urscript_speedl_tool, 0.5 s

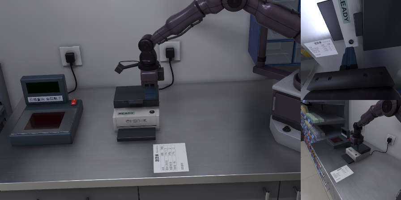R -35 626 1190, 0 100 0, 1 0 100, 0. Camera 762, -3 48 88, 100 6 0

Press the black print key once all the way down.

speedl(in_tool([-0.001, 0.002, 0.037, 0.00, 0.00, 0.00]), a=5)
rq_move(254)
